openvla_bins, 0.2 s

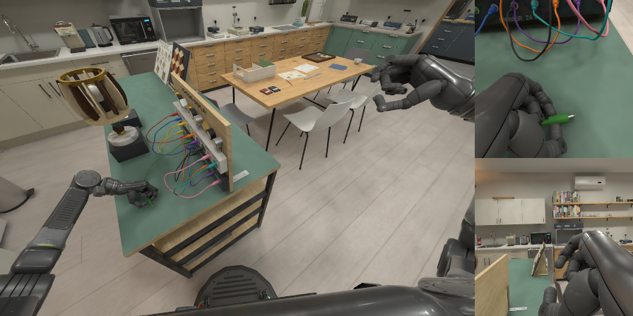R 289 -148 346, -82 10 56, -7 -99 8, 16, tips 17 25 107, 17 68 108, 7 43 74, -10 40 66, -21 39 60. L -359 185 659, 38 82 43, -63 57 -53, 2, tips 18 -32 106, 19 -56 108, 6 -43 74, -10 -40 66, -21 -39 59. Base. Head -6 47. Camera 605, 0 -68 -73

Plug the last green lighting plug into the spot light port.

128 128 128 128 128 128 42 128 128 128 128 128 128 128 128 128 128 128 128 128 128 128 128 128 128 128 128 128 0 130 118 120 131 137 120 128 128 126 128 129 127 128 128 126 128 128 128 128 128
